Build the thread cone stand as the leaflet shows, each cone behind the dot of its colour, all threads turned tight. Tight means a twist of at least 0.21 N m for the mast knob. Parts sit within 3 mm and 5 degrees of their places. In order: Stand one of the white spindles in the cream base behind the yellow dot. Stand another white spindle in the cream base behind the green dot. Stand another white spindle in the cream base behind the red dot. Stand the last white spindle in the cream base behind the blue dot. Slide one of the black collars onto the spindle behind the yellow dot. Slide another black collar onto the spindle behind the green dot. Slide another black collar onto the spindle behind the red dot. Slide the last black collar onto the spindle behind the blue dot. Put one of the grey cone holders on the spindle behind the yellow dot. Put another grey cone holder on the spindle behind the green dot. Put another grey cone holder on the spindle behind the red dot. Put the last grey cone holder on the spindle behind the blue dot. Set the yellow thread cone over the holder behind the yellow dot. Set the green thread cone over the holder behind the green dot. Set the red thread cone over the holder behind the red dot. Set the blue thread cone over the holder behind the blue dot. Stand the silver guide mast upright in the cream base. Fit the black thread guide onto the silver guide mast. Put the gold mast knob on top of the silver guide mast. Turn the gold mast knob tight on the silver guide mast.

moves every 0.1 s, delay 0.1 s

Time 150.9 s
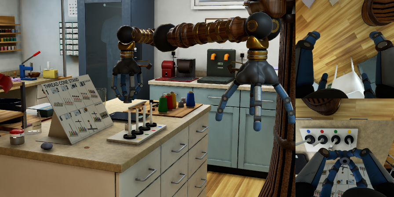C510 R474580716502600500408502462029t500477679i523500678m500525678r475500678e531514805 L582571568500600500518500598195t500610679i610500679m500390679r390500679e518511648

R494513492e502507483
R498511500e501506493
R500506502e501504497
Re501501498
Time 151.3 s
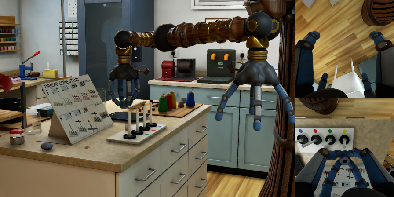C510 R471586712501600500408501462029t500477679i523500678m500525678r475500678e532515797 L582571568500600500518500598195t500610679i610500679m500390679r390500679e517511649

hold
hold
hold
R501499502
R501499503
